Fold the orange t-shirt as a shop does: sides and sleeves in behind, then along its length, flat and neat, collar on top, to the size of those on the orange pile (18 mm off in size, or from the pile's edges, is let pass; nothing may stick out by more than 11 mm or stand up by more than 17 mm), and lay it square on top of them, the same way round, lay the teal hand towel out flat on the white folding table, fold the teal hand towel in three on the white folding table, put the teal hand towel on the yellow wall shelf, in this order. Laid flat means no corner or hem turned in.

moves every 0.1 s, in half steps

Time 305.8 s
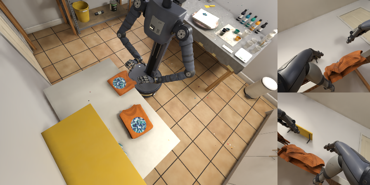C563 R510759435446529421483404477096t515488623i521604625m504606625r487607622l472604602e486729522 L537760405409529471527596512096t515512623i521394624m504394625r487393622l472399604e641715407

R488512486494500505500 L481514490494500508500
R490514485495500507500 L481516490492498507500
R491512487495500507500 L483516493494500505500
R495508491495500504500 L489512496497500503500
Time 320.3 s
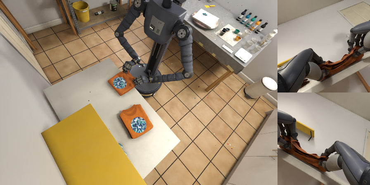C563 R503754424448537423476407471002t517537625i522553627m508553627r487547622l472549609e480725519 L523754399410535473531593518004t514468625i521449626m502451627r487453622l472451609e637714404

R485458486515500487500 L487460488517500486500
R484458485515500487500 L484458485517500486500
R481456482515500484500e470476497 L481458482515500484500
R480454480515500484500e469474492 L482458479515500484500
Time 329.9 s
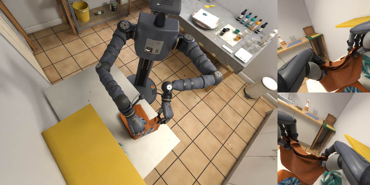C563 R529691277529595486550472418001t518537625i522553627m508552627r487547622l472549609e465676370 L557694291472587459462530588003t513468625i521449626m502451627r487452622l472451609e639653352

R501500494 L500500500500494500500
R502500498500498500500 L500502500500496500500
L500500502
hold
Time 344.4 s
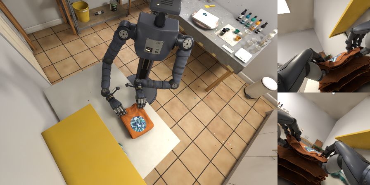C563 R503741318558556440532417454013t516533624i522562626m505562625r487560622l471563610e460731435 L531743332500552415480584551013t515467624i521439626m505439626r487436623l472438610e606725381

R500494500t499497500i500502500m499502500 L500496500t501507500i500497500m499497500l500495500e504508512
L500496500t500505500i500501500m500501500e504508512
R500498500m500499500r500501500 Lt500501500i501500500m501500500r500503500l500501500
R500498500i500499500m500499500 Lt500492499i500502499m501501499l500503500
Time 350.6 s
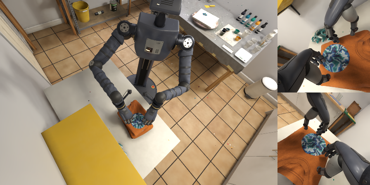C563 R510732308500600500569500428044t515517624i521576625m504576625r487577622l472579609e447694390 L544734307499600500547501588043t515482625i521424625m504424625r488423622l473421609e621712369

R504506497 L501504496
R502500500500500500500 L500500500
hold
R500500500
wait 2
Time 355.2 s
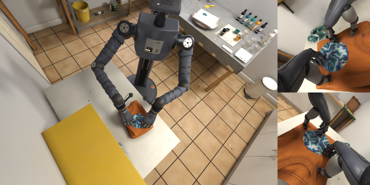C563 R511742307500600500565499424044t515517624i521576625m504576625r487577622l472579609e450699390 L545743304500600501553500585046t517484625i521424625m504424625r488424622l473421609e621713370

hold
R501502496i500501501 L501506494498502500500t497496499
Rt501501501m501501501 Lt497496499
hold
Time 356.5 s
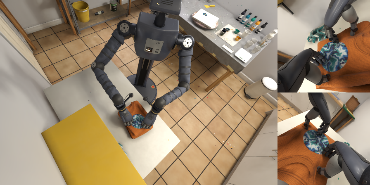C563 R511742307500600499564499423044t515517624i521577625m504576625r488577622l472579609e450699390 L545743303500600500554500584043t514482624i521424625m504424625r488424622l473421609e621713369

hold
Ri499501501
Lt499498500
hold
Rt499500500m499501501
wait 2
L502504500
Ri501500500
R498504500502498500500m500501500 L501506504500498500500
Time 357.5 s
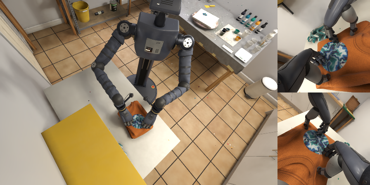C563 R511742307500600500564499423044t515517624i521576626m503576626r488577622l472579609e450699390 L545743303500600500554500584043t515481625i521424625m504424625r488424622l473421609e621713369

R498504502502496500500 L499506506500494500500t499499499
R498502502500494500500t501500500m501501500 L499504510500494500500
R496502503500494502500 L500504512500494500500
R497502505500494502500 L498504512500494500500t502502500
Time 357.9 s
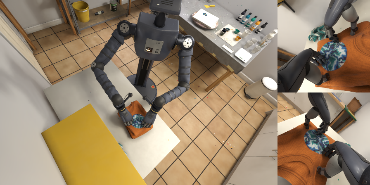C563 R510742307500600500567500426045t515517624i521577626m504577625r488577622l472579609e450698390 L545743305500600500550500587040t513479623i521424625m504424625r488423622l473421609e621714371

R499502504500494500500t500500501 L498504512500494500500t502504501
R499504504i500499500 L499504510
R498504502502498500500 L499504506t503505501
R500502502 L499504504
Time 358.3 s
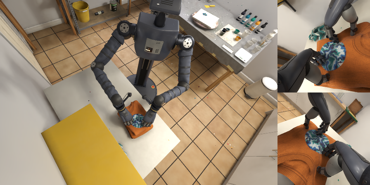C563 R510742308500600500569499427044t515518625i521577626m504577625r488577622l472579609e449698390 L545743306500600500548500588042t514480624i521424625m504424625r488423622l473421609e621715371

Ri500498499m500499500 Lt503505501
hold
Rt500499499 Li501501500
Lt503504501
R500500500t499499499i499499500m500499500 L500502502
R500492500 L500494502
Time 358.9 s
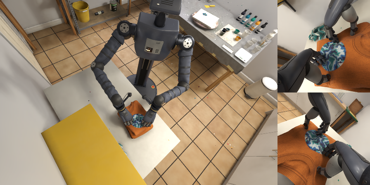C563 R510741308500600500569500428044t515518624i521576625m504577625r488577622l472579609e449698390 L545743306500600500548500588044t515483625i522424625m504424625r488423622l473421609e621715371

R500482502 L500484502t502504500
R500466500i500499500m500499500 L498466502
R498454502t500500501i501500501 L500454500500496500500t499500500i499500500
R497454510498504498500 L502454498500490500500t499498500
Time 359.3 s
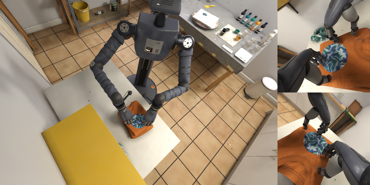C563 R510734308500600500569500427044t515517624i521576625m504576625r488577622l472579609e448696390 L545735306500600500546500589046t516485625i521424625m504424625r488423622l473421609e621713369

R493460525495508497500 L505460493500486500500t498497500
R488468548495510497500m500501500 L511466488500482500500
R483472565493510495500 L516470482500478500500e496484486
R482480573493510495500 L519476479500476500500
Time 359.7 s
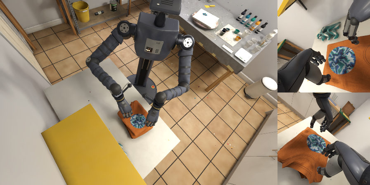C563 R507727319503600495563494423044t515517625i521576626m504576625r488577622l472579609e440695397 L547728303500600500532500595044t515483625i521424625m504424625r488423622l473421609e619710367

R485486567495510495500 L519484479500474500500
R493494549497506496500 L516492482502472500500
R499498534497504496500 L514498484506468501500
R500502528e481496523 L512502484508466501500
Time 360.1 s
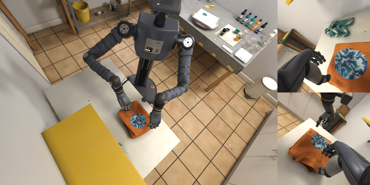C563 R506726329506599492559490420044t515517625i521576626m504577625r488577622l472579609e433695407 L551727299499600503510497599044t515483625i521424625m504424625r488423622l473421609e616709365

R500502528498502498500 L510502485508464501500
R500500526498502498500 L510500485508464501500e486482484
R499500524498502498500 L510498485508464503500e495470478
R501500522498502498500 L510500485508464501500e493470479
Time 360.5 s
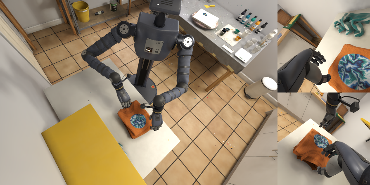C563 R506726335507599490558487419044t515517625i521576626m504577625r488577622l472579609e430695412 L553727296496600509483490598044t515483625i521424625m504424625r488423622l473421609e612705362

R501502520498502498500 L508500485508466501500e489470479
R500500518498502498500 L506500487508466501500e489470481
R500500516498502498500 L506500487508464501500e487470482
R502502514497502496500 L506500487506464503500e485470482
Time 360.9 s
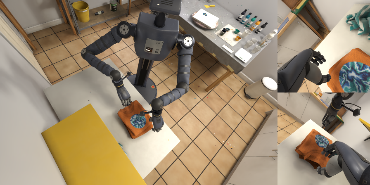C563 R506726339508599488556485418044t515517625i521576626m504577625r488577622l472579609e428695415 L554727293492599513458484589044t515483625i521424625m504424625r488423622l473421609e610699357

R501502510 L504500487506466503500e485470482
R501502508498502498500 L502500488506470501500e486468484
R501504504 L503500492506474501500e486474486
R500502502 L501498494504482501500e492478489
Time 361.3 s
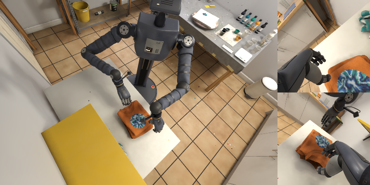C563 R507726340510599486555483418044t515517625i521576626m504577625r488577622l472579609e428695418 L554727291488598515441480578044t515483625i521424625m504424625r488423622l473421609e607693354

R500500502498500500500 L501500496502490500500
hold
L500500502
hold
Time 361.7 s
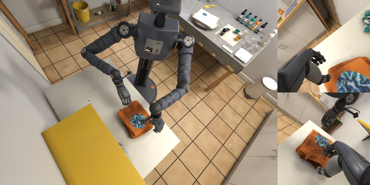C563 R507726340509598485555482418044t515517625i521576626m504577625r488577622l472579609e428695418 L555727291487598516437480575044t515483625i521424625m504424625r488423622l473421609e606691353

hold
L496504501502500502500t500499500m500501500r500504500l500504500e502494498
L492508503505500503500t501489498i500505499m500502499e501490496
L489514506507500505500t500496500i500503500m500503500l500502500e502492498
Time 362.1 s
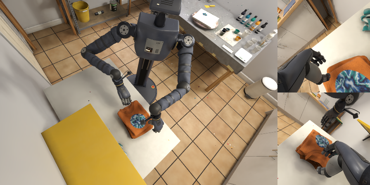C563 R507726340509598485555483418044t515517625i521576626m504577625r488577622l472579609e428695418 L553728291485597518438477575036t515477624i521427625m504425625r488427622l473425609e606690353

L485520508509500509500t501489498i500506499m500503500l500501500e496500501
L483528508512500511500t502479494i500511498m500507499
L483534508512500511500t500503500i500499500m500501500
L489534506511500509500
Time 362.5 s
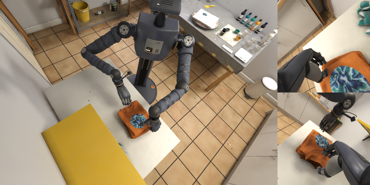C563 R507726340509598485555483418044t515517625i521576626m504577625r488577622l472579609e428695418 L549734293478594526440466572024t516470622i521431624m504429624r488427622l473425609e604691353

L493536505509500507500
L495534505
L497530505500500502500
R500500500 L498522502
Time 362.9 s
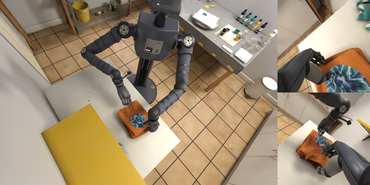C563 R507726340509598485555483418044t515517625i521576626m504577625r488577622l472579609e428695418 L548741294476593529441462571036t515478624i521428625m504428625r488427622l473425609e603694355

L500514500
hold
hold
hold
L501502504t500496500i500503500m500504500r500505500l500504500
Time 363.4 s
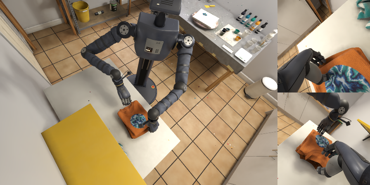C563 R506727340510598485555483418044t515517625i521576626m504577625r488577622l472579609e428695418 L548742294476593529441463571036t515478624i521428625m504428625r488428622l473425609e603695355

L499506506
L497506506t500496500i500504500m500504500r500505500l500505500
L497504506t500497500m500504500r500505500l500505500
L497504506t500497500i500504500m500504500r500505500l500505500
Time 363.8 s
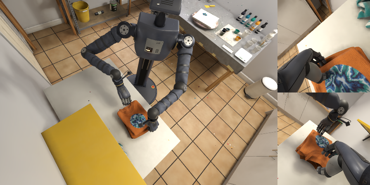C563 R507727340509598485555483418044t515517625i521576626m504577625r488577622l472579609e428695418 L548743295476593528441463571026t515473624i521431625m504434625r488435622l472432609e603695356

L497504506i500504500m500504500r500506500l500505500
Lt499497500m500504500r500506500l500506500
Lt499497500i500504500m500504500r500506500l500506500
L500502502t500497500i500504500m500504500r500506500l500506500
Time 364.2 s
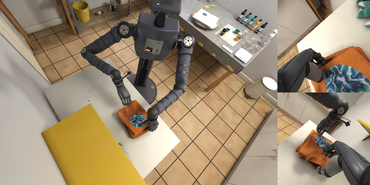C563 R507727340509598485555483418044t515517625i521576626m504577625r488577622l472579609e428695418 L548743296476593528441463571019t515470624i521435625m504439625r488442622l472439609e603696356

L500500502t500496500i500504500m500504500r500506500l500506500
L500498502t500496500i500504500m500504500r500506500l500506500
L502496500t500496500i500504500m500504500r500506500l500506500
Lt500496500i500505500m500504500r500506499l500506500
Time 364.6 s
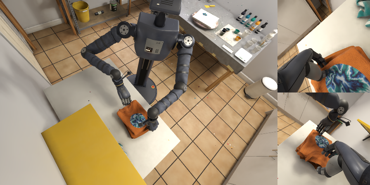C563 R506727340510598485555483418044t515517625i521576626m504577625r488577622l472579609e428695418 L548743296476593529441463571010t515467624i521440625m504443625r488450622l472447610e604696356

Lt500495500i500505500m500505500l501505500
Lt500495500i500505500m500505500
Lt500495500i500505500m500505500r500501500
Lt500494500i500506500m500505500
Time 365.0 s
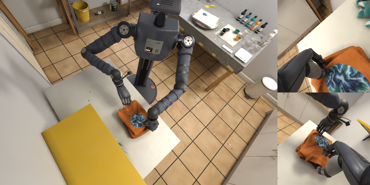C563 R506727340509598485555483418044t515517625i521576626m504577625r488577622l472579609e428695418 L548743296476593529441463571002t515464625i521445626m504448626r488453621l473451610e604696356

Lt500493500i500506500m500506500
Lt500494499i500507498
Lt501486496i500507498m500504498
Lt503470488i499514494m501509494
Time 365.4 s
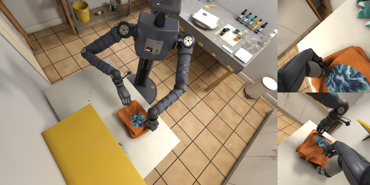C563 R506727340509598485555483418044t515517625i521576626m504577625r488577622l472579609e428695418 L548743296476593529441463571000t515465626i521450626m504450627r488453622l473451610e604696356

Lt505457479i498520491m501512493
Lt506454475i496523488m501514492
Li496523489
Lt506455476
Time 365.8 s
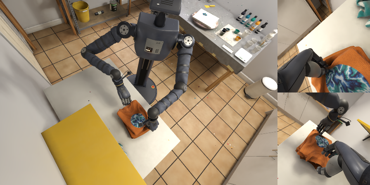C563 R506727340510598485555483418044t515517625i521576626m504577625r488577622l472579609e428695418 L548743296476593529441463571000t514463626i522449626m503450627r488453621l473451610e604696356

L500500500
L502500500
L503498495
L505496493
L505496489
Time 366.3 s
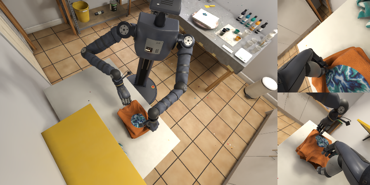C563 R506727340510598485555483418044t515517625i521576626m504577625r488577622l472579609e428695418 L549742295476593529441462571000t514462626i522449626m503449627r488453621l473451610e604695356

L506496487
L506496485500502500500
L506498485500504500500
L504500485500506500500
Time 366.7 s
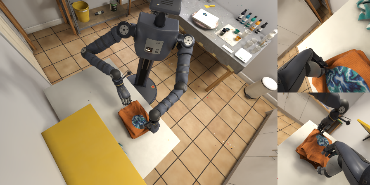C563 R506727340509598485555483418044t515517625i521576626m504577625r488577622l472579609e428695418 L550742292476593529442462572000t514462626i522449626m503449627r488453621l473451610e603694355

L500500486500508500500
L500500484500508500500
L500498486500506500500
L498498488498504500500
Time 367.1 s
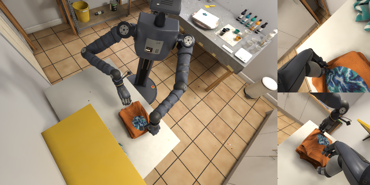C563 R506727340509598485555483418044t515517625i521576626m504577625r488577622l472579609e428695418 L550742289478592531446462575000t514462626i522449626m503449627r488453621l473451610e601691354

L497500492498504500500
L499502496
L500500498
hold
hold
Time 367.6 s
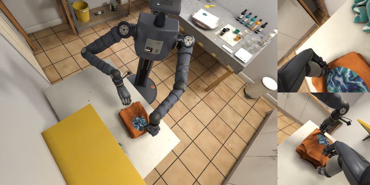C563 R506727340510598485555483418044t515517625i521576626m504577625r488577622l472579609e428695418 L549742288478593531447463576000t514462626i522449626m503449627r488453621l473451610e600691354

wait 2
L497500496500504500500
L495500493500506500500
L491500493500506500500
L493502493500506500500
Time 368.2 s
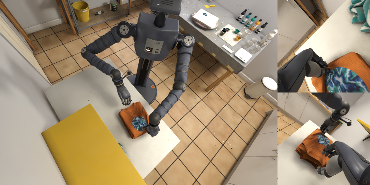C563 R507727340509598485555483418044t515517625i521576626m504577625r488577622l472579609e428695418 L548742287480593532450462578000t514462626i522449626m503449627r488453621l473451610e598690353

hold
hold
hold
L500500500
Lt504469485i498512494m501505495r499493501l498495501
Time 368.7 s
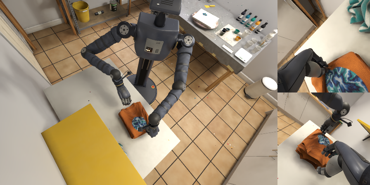C563 R507727340509598485555483418044t515517625i521576626m504577625r488577622l472579609e428695418 L548742286480593532451462579000t514462626i522449626m503449627r488453621l473451610e598689353

Lt502497496i499492499m500488500r499483501l497482501
Lt501517499i500480500m501479499r499475501l498476500
Lt501523500i500478499r500482500l501480499
Lt500521500i500483499m501486499r501491499
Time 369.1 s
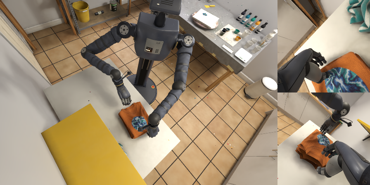C563 R507727340509598485555483418044t515517625i521576626m504577625r488577622l472579609e428695418 L548742286480593532451462579028t515474625i521431626m504431626r487430623l471428610e597689353

Lt500508500i500493500r501495499l502495499
Li500499500m500497500
Lt500499500
Lr500499500l500499500
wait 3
L502498500
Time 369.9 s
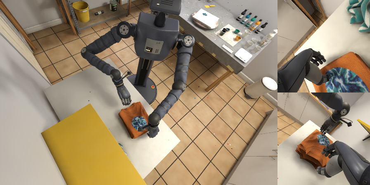C563 R506727340510598485555483418044t515517625i521576626m504577625r488577622l472579609e428695418 L548742286480593532451462579042t515482624i521425625m504425625r487425622l472422609e597689353

hold
hold
L500500498
hold
hold
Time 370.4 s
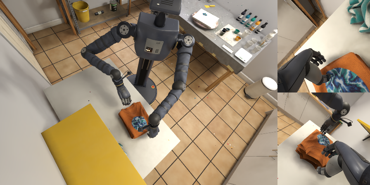C563 R507727340509598485555483418044t515517625i521576626m504577625r488577622l472579609e428695418 L548742286480593532451462579042t515482624i521425625m504425625r487425622l472422609e597689353

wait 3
L502494500
L502488498
L501480496
L502476498
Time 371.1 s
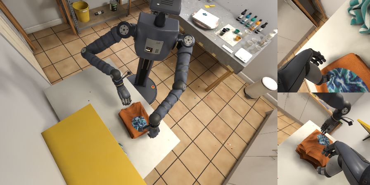C563 R507727340509598485555483418044t515517625i521576626m504577625r488577622l472579609e428695418 L548740285480593532451462579042t515482624i521425625m504425625r487425622l472422609e597688353

L503472504495504497500
L503470510491506493500
L507472519487508492500e538506499
L512474527487508492500
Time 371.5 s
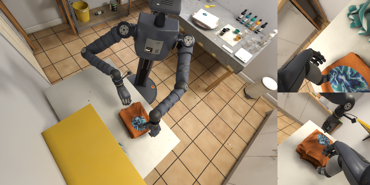C563 R506727340510598485555483418044t515517625i521576626m504577625r488577622l472579609e428695418 L549733287485595526453470583042t515482624i521425625m504425625r487425622l472422609e602688352

L512480533489508493500
L511486533489506495500
L508492527494504497500
L504496518496502499500
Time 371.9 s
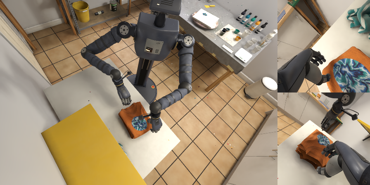C563 R507727340510598485555483418044t515517625i521576626m504577625r488577622l472579609e428695418 L552730293490598519456478587042t515482624i521425625m504425625r487425622l472422609e610691353

L503500508500502498500
hold
L500498500500500500500
hold
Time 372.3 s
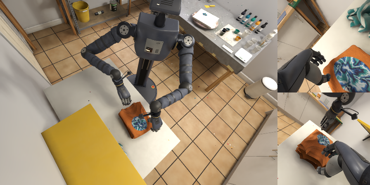C563 R506727340509598485555483418044t515517625i521576626m504577625r488577622l472579609e428695418 L552730294491598519456479587042t515482624i521425625m504425625r487425622l472422609e611692354

hold
L496500503500504500500
L493500505498508500500
L487500510496516499500
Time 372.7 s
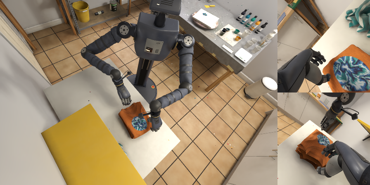C563 R507727340509598485555483418044t515517625i521576626m504577625r488577622l472579609e428695418 L552730295491598518458479588042t515482624i521425625m504425625r487425622l472422609e612692354

L484500514494524499500
L480500519494530499500
L479500521494532499500
L477502521492534499500
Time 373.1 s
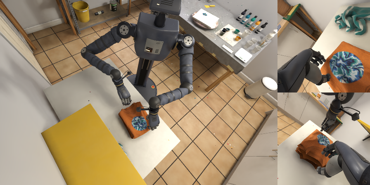C563 R507727340510598485555483418044t515517625i521576626m504577625r488577622l472579609e428695418 L548730299496599515478484596042t515482624i521425625m504425625r487425622l472422609e614693355

L477502521492534501500
L479502521492534499500
L478502519492534499500
L478502519494534499500e516496502
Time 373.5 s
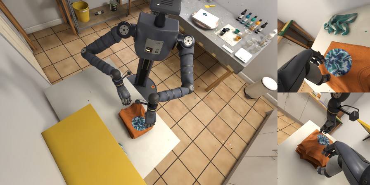C563 R507727340510598485555483418044t515517625i521576626m504577625r488577622l472579609e428695418 L543731302499600510501490600042t515482624i521425625m504425625r487425622l472422609e617695356

L480502519494534499500
L480502517494534501500
L478504519494536503500
L478506519496536503500
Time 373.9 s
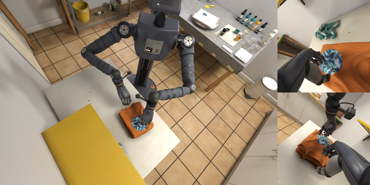C563 R506727340510598485555483418044t515517625i521576626m504577625r488577622l472579609e428695418 L538731307501600504530496595042t515482624i521425625m504425625r487425622l472422609e620695356

L480510519496534503500
L480512517496534503500
L482516515496534503500
L489520510498532502500
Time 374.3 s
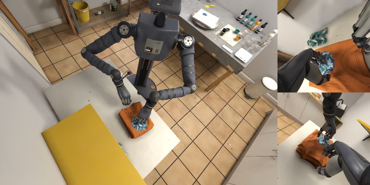C563 R507727340510598485555483418044t515517625i521576626m504577625r488577622l472579609e428695418 L534733310501600502551498586042t515482624i521425625m504425625r487425622l472422609e623696357

L495524507498528500500
L498530502498516500500
L498534502
L500528500
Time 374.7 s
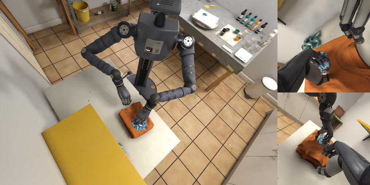C563 R507727340509598485555483418044t515517625i521576626m504577625r488577622l472579609e428695418 L533739311500600500565500576042t515482624i521425625m504425625r487425622l472422609e624698359

L500516500
L500508500
hold
hold
hold
